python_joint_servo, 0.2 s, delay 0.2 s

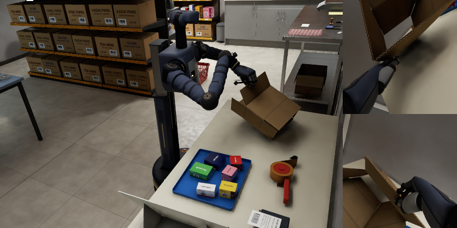R joints 76 32 -57 127 38 -112 72, 511 -104 1082, 25 -2 -97, 97 -7 25, 0, tips 20 42 123, 24 57 125, 4 52 123, -12 48 119, -27 54 108. L joints 34 62 -60 114 42 -32 24, 504 194 807, 20 -15 -97, -79 56 -25, 29, tips 55 -104 74, 27 -143 97, 4 -153 103, -18 -145 97, -40 -122 85. Torso joints 662. Base. Camera 777 -1628 1786, -40 77 -49, 91 42 -9
right.servo_j([1.320, 0.550, -0.999, 2.212, 0.669, -1.951, 1.250])
right.gripper.move(0.000)
right.move_thumb(0.020, 0.042, 0.123)
right.move_index(0.024, 0.057, 0.125)
right.move_middle(0.004, 0.052, 0.123)
right.move_ring(-0.012, 0.048, 0.119)
right.move_little(-0.027, 0.054, 0.108)
left.servo_j([0.600, 1.083, -1.044, 1.996, 0.725, -0.555, 0.418])
left.gripper.move(0.029)
left.move_thumb(0.055, -0.104, 0.074)
left.move_index(0.027, -0.143, 0.097)
left.move_middle(0.004, -0.153, 0.103)
left.move_ring(-0.018, -0.145, 0.097)
left.move_little(-0.040, -0.122, 0.085)
torso.move(0.662)
base.move(0.000, 0.000, 0.000)

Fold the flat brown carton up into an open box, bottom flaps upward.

right.servo_j([1.602, 0.698, -1.033, 2.398, 1.187, -2.018, 1.519])
right.move_thumb(0.018, 0.070, 0.107)
right.move_index(0.020, 0.036, 0.115)
right.move_middle(0.004, 0.046, 0.120)
right.move_ring(-0.011, 0.049, 0.120)
left.servo_j([0.690, 1.137, -1.032, 2.017, 0.889, -0.595, 0.337])
left.move_index(0.027, -0.143, 0.096)
left.move_middle(0.004, -0.153, 0.102)
left.move_ring(-0.017, -0.145, 0.098)
torso.move(0.664)
